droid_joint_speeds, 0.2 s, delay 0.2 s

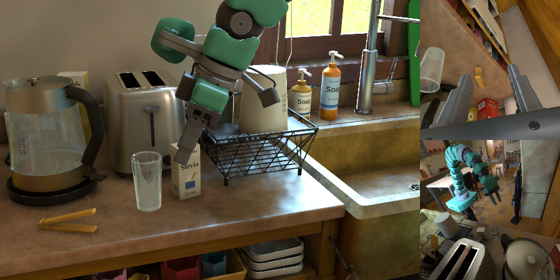R joints 8 10 5 20 -10 17 -1, 666 -145 191, 39 -8 -92, 14 99 -3, 44. Torso joints 366. Camera 700 537 469, -10 -93 -36, -99 11 -1

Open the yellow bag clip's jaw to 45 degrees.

[0.05, 0.15, 0.04, -0.06, -0.01, -0.20, -0.01, 0.60, 0.000]
